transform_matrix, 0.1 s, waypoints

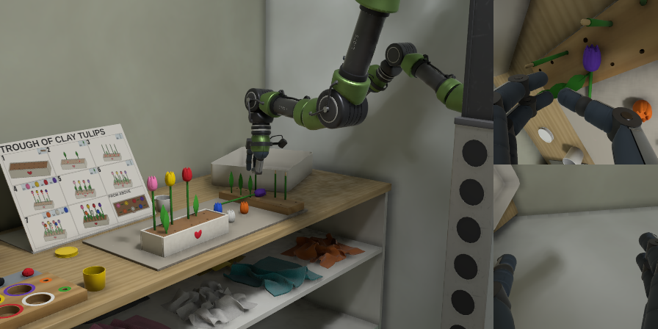R 572 -254 372, 99 -7 -12, 12 0 99, 126, tips 0 -75 146, 12 74 147, -12 74 147. L 590 168 112, 42 -18 -89, -77 45 -45, 8, tips 0 -9 135, 12 -37 146, -12 -32 147. Base. Camera -872 1472 611, 73 -64 -23, -66 -75 0
right matrix: 0.069 0.120 0.990 0.572 0.998 -0.004 -0.069 -0.254 -0.004 0.993 -0.120 0.372; gripper: 0.126; thumb: 0.000 -0.075 0.146; index: 0.012 0.074 0.147; middle: -0.012 0.074 0.147
left matrix: -0.480 -0.771 0.419 0.590 -0.876 0.446 -0.183 0.168 -0.045 -0.455 -0.890 0.112; gripper: 0.008; thumb: 0.000 -0.009 0.135; index: 0.012 -0.037 0.146; middle: -0.012 -0.032 0.147
base: 0.000 0.000 0.000

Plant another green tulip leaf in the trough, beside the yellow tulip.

right matrix: 0.069 0.120 0.990 0.572 0.998 -0.005 -0.069 -0.253 -0.004 0.993 -0.120 0.372
left matrix: -0.481 -0.765 0.429 0.591 -0.875 0.451 -0.177 0.168 -0.058 -0.460 -0.886 0.091; gripper: 0.009; index: 0.012 -0.038 0.147; middle: -0.012 -0.031 0.147
